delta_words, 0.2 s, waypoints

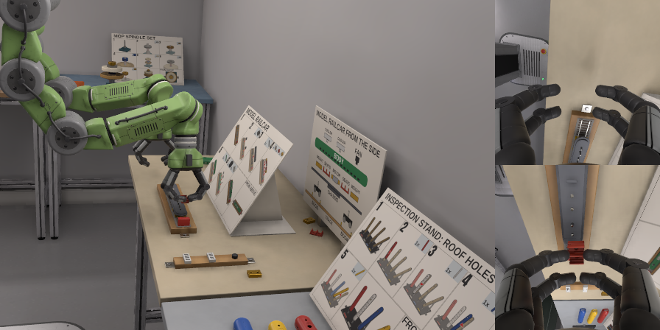R -110 605 1381, 9 96 -25, 95 -1 31, 17, tips 18 -17 131, 18 15 131, -18 10 129, -18 -10 129. L -245 623 1709, 0 100 2, 91 -1 41, 46, tips 18 31 131, 18 -31 131, -18 -31 131, -18 31 130. Base. Camera 681, 3 33 94, 100 -9 0

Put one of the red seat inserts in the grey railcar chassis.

R left 19 down 4 away 40 cw 2 tipleft 1 close 15t500504498i500494497m500498500r500501499 L right 0 close 1t500500499i500500500m500500499r500500500 B500500500
